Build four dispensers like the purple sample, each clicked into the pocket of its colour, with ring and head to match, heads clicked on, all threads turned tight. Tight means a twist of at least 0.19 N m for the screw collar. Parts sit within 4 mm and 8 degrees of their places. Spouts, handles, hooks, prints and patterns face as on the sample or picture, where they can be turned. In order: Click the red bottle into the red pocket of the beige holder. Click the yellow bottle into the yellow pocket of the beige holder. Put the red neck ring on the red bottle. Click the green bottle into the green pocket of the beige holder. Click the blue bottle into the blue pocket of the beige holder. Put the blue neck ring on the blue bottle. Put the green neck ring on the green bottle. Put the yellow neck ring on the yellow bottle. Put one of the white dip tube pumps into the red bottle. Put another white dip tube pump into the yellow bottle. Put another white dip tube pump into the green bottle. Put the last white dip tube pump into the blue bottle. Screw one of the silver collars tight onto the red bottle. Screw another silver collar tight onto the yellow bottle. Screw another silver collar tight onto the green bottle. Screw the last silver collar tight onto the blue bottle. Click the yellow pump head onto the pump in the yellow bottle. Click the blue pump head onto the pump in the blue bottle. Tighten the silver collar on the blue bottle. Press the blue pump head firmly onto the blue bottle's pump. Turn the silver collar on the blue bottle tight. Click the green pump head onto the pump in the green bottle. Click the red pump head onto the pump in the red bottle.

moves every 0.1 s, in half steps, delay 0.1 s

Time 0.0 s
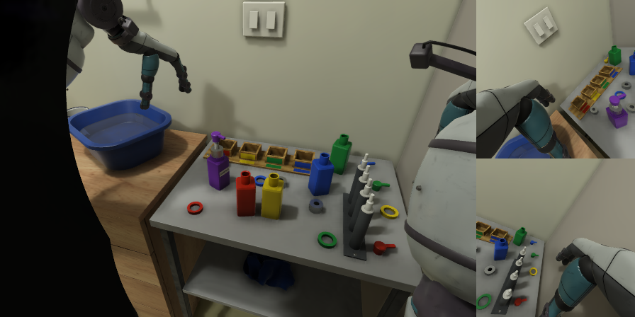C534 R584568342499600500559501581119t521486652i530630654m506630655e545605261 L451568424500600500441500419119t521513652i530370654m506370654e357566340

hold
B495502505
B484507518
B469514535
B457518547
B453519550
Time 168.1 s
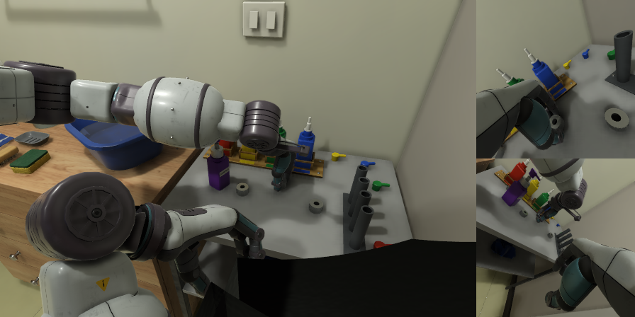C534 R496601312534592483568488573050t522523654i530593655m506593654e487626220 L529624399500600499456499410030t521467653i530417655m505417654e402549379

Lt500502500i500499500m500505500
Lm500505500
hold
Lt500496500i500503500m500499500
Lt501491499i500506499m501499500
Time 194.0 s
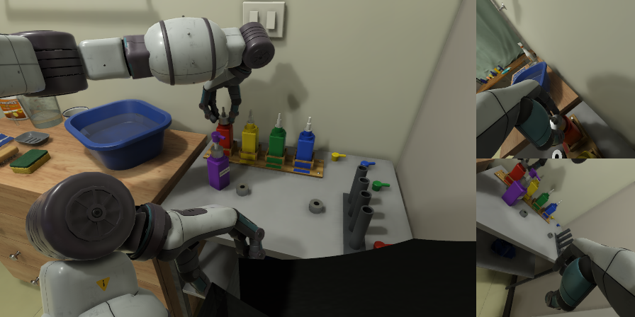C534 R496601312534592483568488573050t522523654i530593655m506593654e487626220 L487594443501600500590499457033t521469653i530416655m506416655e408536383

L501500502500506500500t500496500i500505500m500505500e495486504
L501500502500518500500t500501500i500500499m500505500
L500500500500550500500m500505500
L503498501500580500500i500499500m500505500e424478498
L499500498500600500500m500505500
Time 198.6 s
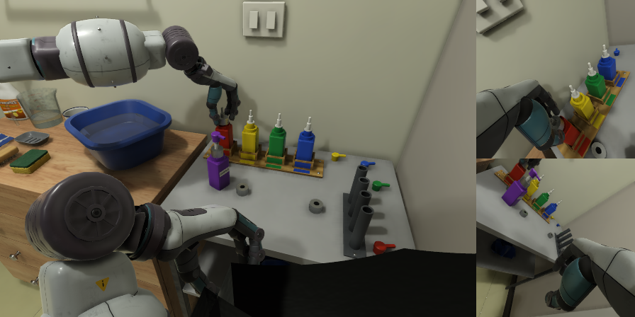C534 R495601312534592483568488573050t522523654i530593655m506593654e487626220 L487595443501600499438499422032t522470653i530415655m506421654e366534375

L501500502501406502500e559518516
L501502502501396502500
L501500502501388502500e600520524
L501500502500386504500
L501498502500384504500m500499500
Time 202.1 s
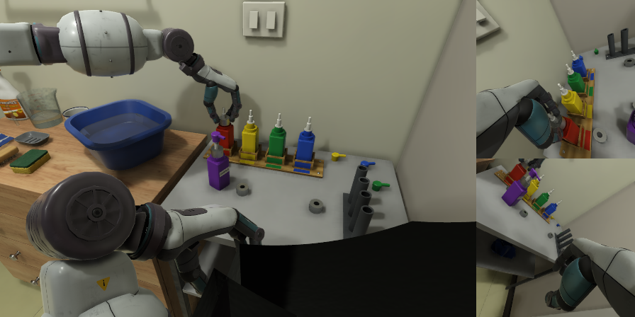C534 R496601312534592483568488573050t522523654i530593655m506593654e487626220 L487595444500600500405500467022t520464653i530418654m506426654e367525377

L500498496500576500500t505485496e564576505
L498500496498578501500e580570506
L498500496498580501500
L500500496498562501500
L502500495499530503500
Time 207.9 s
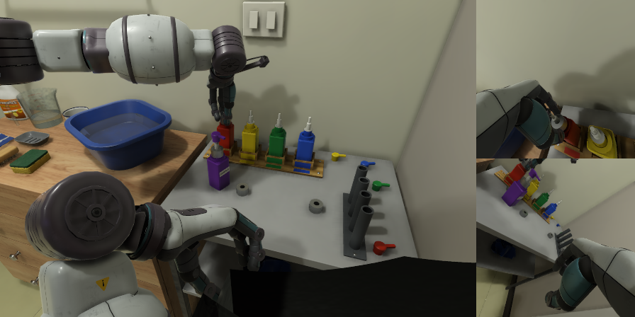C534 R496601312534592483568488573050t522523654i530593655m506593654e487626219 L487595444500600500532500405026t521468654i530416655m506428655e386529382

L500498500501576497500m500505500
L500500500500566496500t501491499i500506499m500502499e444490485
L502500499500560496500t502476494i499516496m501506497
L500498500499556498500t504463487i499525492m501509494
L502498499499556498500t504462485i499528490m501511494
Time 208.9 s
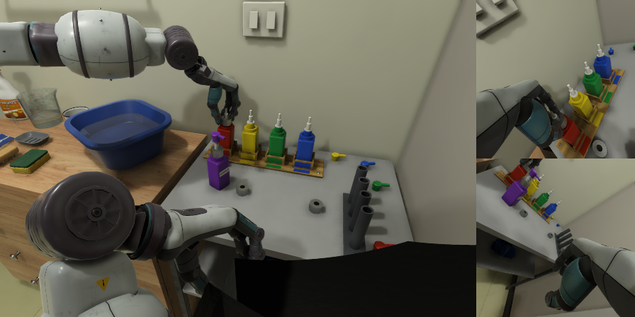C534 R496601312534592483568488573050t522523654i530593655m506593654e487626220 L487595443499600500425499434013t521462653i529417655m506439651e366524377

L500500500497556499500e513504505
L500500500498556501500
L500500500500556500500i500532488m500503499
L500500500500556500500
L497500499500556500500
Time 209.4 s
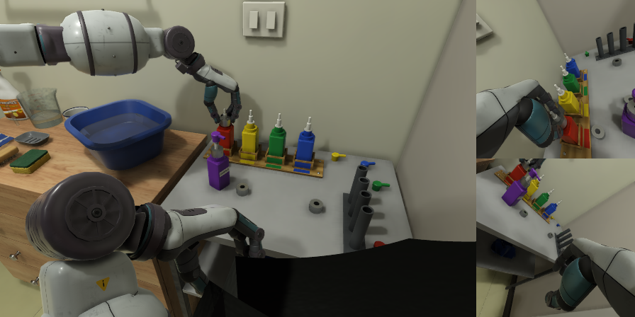C534 R496601312534592483568488573050t522523654i530593655m506593654e487626220 L487595443500600500401500483013t521461653i531417655m506440651e371528378

L500500500500556500500
L500500500498556501500e553508515
L502500499499556503500t508465486m501502499
L499500498501552502500
L499500498501534502500t510465486
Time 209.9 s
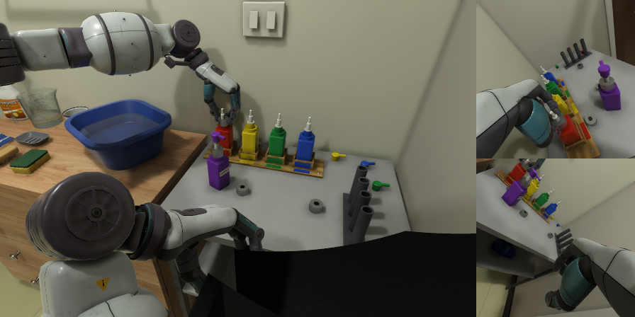C534 R496601312534592483568488573050t522523654i530593655m506593654e487626220 L487595443500600500404500528011t517460652i532417655m506440651e381530381

hold
hold
Lt510471489i497529489m500500501
Lt510474491i497526491m500499501
Lt508479493i497521493
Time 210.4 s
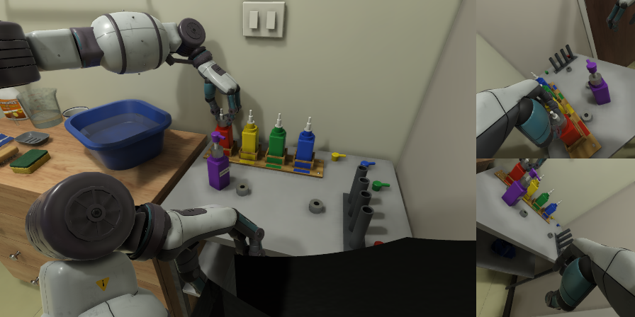C534 R496601312534592483568488573050t522523654i530593655m506593654e487626220 L487595443499600500409499542011t518460652i532417655m506440652e386531382

Lt502493498i500507498m500500499
Lt499500500i502500500
Lt499500500i502499500m500499500
Lt500501500i501499500m500499500
Li500499500m500498500
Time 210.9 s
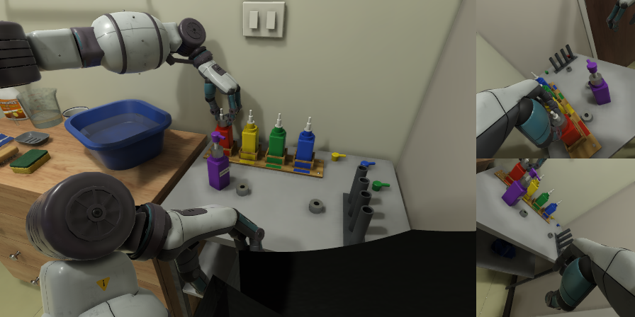C534 R496601312534592483568488573050t522523654i530593655m506593654e487626220 L487595443499600500409499542014t517462652i532416655m506439652e386531382

Lt501502500i500497500m500496500
Lt502506500i499494499m500488501
Lt503510500i498492499m500477502
Lt503509501m500477502
L500500500t502504501i499498500m500479501
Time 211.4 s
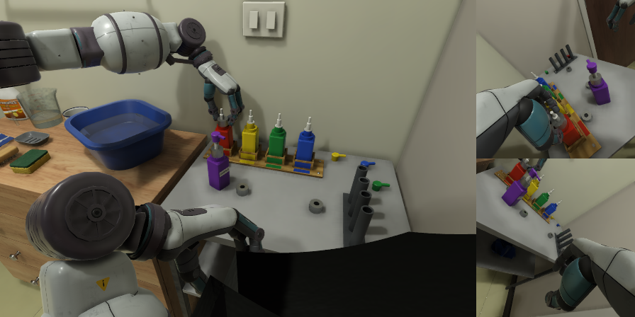C534 R496601312534592483568488573050t522523654i530593655m506593654e487626220 L487595443499600500409499542034t520470652i531408655m506422653e386531382

Li499501500m500492501
Li499503500m500499501
L500500500t500501500i499502500m500502501
L498500490
L496500482i500502500
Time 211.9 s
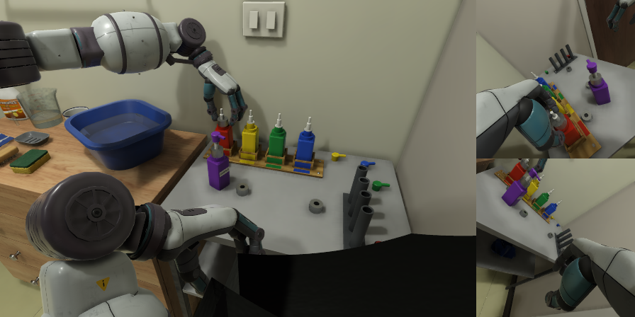C534 R496601312534592483568488573050t522523654i530593655m506593654e487626220 L487595443499600500409499542041t521472653i530409654m506411654e386531382

L496500486500494500500
L499500494500482500500e475494494
L500500500500452500500
L501500502500424500500e428472483
L499500498499418498500
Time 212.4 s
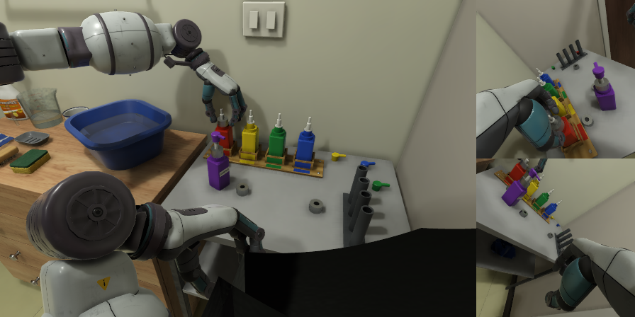C534 R496601312534592483568488573050t522523654i530593655m506593654e487626220 L486595441498600500402498520041t521473653i530411654m506411654e379530380

L499496498501426497500e443464487
L502500499501432497500
L503500501501434497500
L502500499501436497500e475502490
L500498500502436499500e484528490
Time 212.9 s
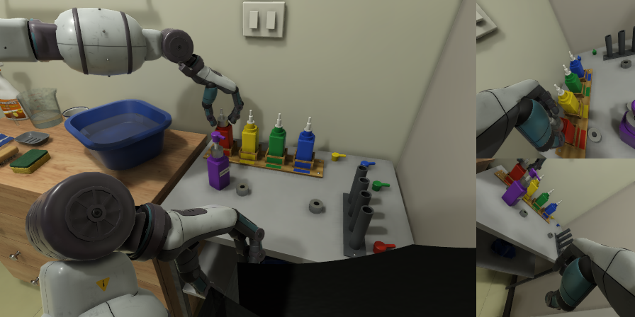C534 R496601312534592483568488573050t522523654i530593655m506593654e487626220 L487595441499600499410499457041t521473653i530411654m506411654e366522377

L498502501500434500500e495554489
L501500502500426500500e508574489
L501500502501418502500e526590490
L501502502503414501500e541584494
L499500503503416501500
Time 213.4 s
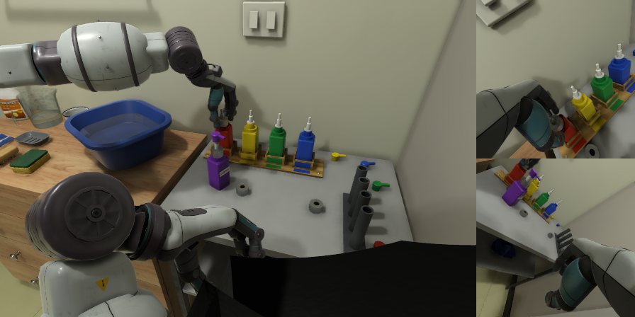C534 R496601312534592483568488573050t522523654i530593655m506593654e487626220 L487595441501600498455498411041t521473653i530411654m506411654e366536374

L499500503501436502500
L501500502502468504500
L500502500
hold
hold
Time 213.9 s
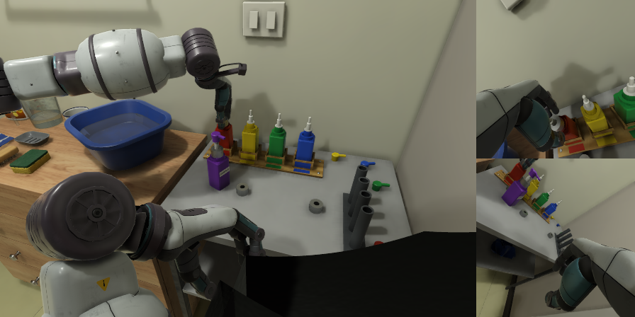C534 R496601312534592483568488573050t522523654i530593655m506593654e487626220 L487595441501600500490500401041t521473653i530411654m506411654e374544375

L499498498506500499500t501497500i500503500m500503500
L498496496512500497500t501493499i500504500
L497498495514500496500t501499500i500501500m500501500
L497498495512500497500t500497500i500502500m500501500
L498498496507500497500t500501500i501500500
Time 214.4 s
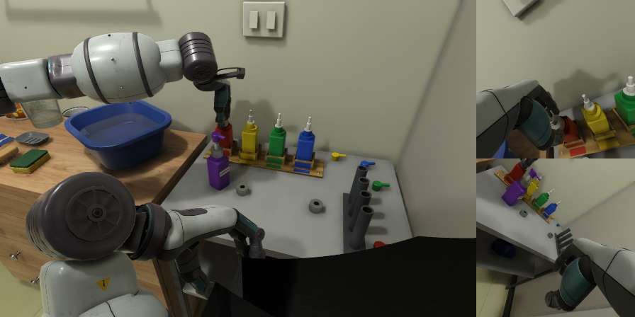C534 R496601312534592483568488573050t522523654i530593655m506593654e487626220 L486595441503600507489507401035t522469653i530414654m506413654e372545374

Li500501500
L500500500500500500500t500501500
hold
Lt500499500i500501500m500502500
Lt500496500i500504500m500505500
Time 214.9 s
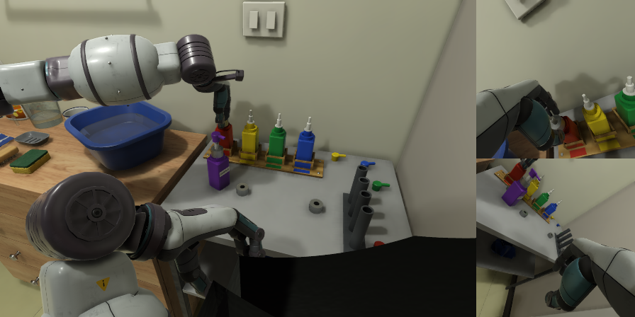C534 R496601312534592483568488573050t522523654i530593655m506593654e487626220 L486594440504600509490509401035t521470653i530415654m506414654e371545373

Li500504500
Lt500496500i500505500m500505500
Lt500500501i500499500m500505500
Lt500501500i500499500m500505500
L500500500m500502500
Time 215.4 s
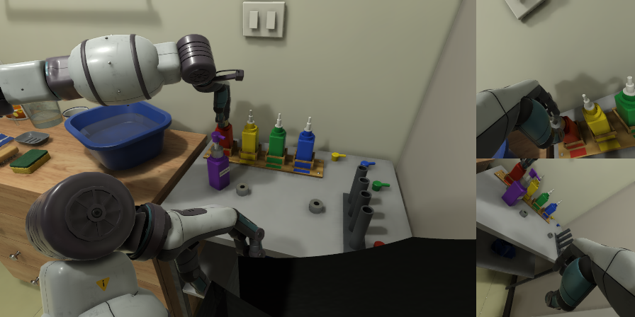C534 R496601312534592483568488573050t522523654i530593655m506593654e487626220 L486594440503600509490509401028t522467654i530416655m506422655e371545373

Lt500494499i500505499m500501499
Lt500490498i500508498m500502498
Lt500492499i500506499
L502500504496500502500t500492498i500506499
L504500509495500503500t501491498i500507499m500503499
L505502511493500503500t501490497
L505502511493500503500t501491498
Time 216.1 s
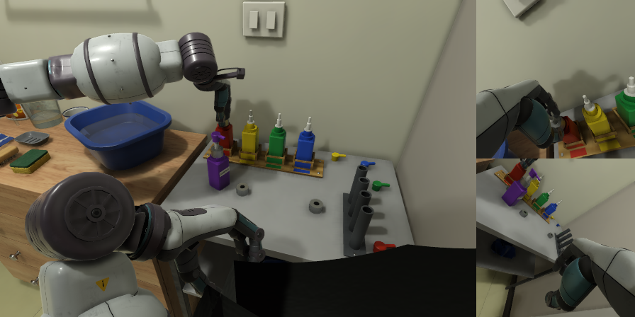C534 R496601312534592483568488573050t522523654i530593655m506593654e487626220 L487595442502600506489506401024t522465653i530418655m506422654e373545374

L505502511493500503500
L504502509493500503500
L503502505495500503500
L502502504496500502500
hold
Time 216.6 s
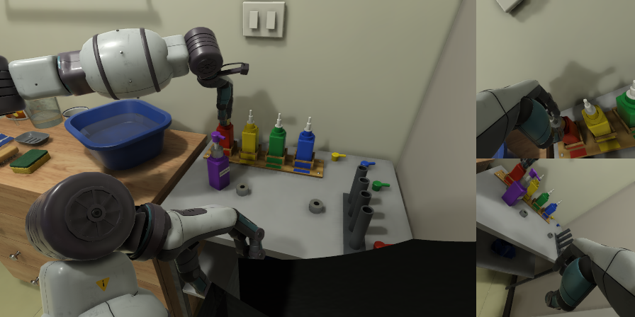C534 R496601312534592483568488573050t522523654i530593655m506593654e487626220 L488595443500600500489500401024t522465653i530419655m506422654e376544376

hold
hold
L500502500500532500500t501487497i499510497m500504499e473488495
L500502500500566500500t501489497i499508497m500503499
L496502500500584500500t501488497i499509497
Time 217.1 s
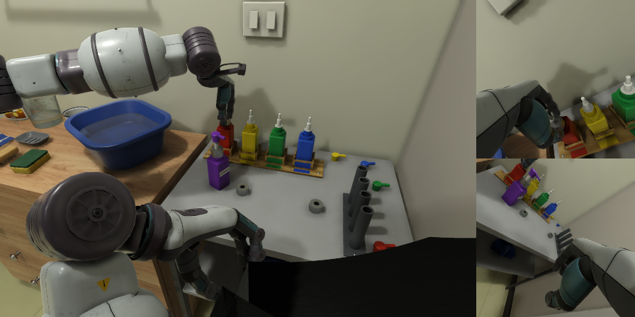C534 R496601312534592483568488573050t522523654i530593655m506593654e487626220 L488595443499600500475500403024t521465653i530419655m506422654e375543375

L497502499499586498500t501485496i500510497m500503499e457468494
L498502501499582498500t501484496i500511497m500504499
L501502502499576498500
L500502500499574498500t502484496
L500502500499574498500
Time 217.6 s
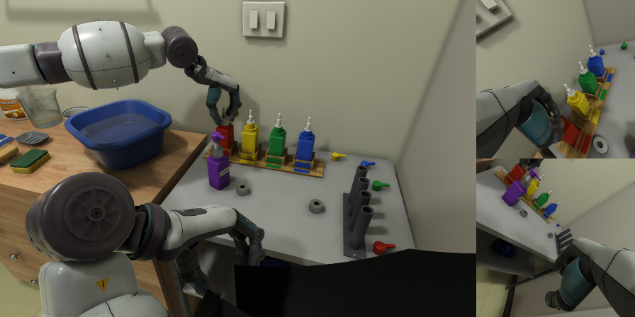C534 R496601312534592483568488573050t522523654i530593655m506593654e487626220 L487595443498600501418499443023t521465653i530419654m506422654e366537374

L500502500499572498500e524502509
L500502500499574498500
L499502498497578499500
L499502498498582501500
L500502500500578500500
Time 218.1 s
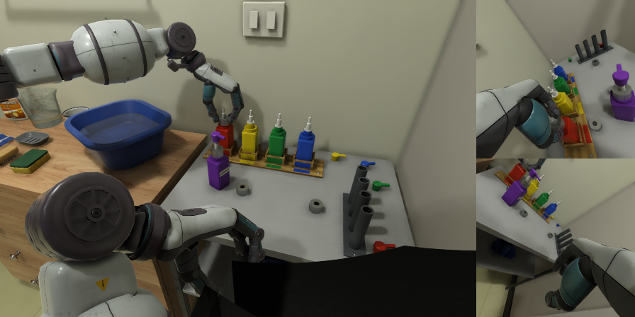C534 R495601312534592483568488573050t522523654i530593655m506593654e487626220 L487595443500600501400500507023t521465653i530419654m505422654e374539376

L500502500500568500500e574494520
L500502500499542503500
L500502500499518503500
L499502498
hold
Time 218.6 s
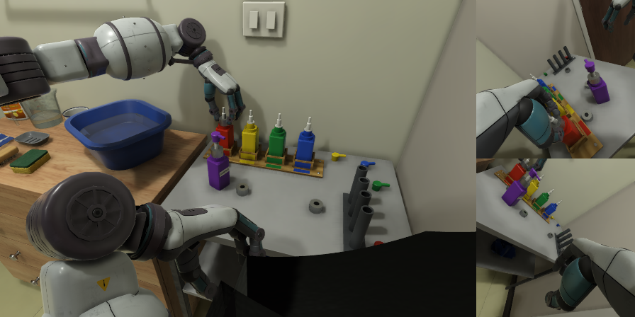C534 R496601312534592483568488573050t522523654i530593655m506593654e487626220 L487595443501600501411501546023t522465653i530419654m505423654e388539380

Lt501480494i499514496m501505498
Lt503468488i499522492m501509496
Lt504463486i499525491m501511496
Li500526491
hold
L499502498501506502500
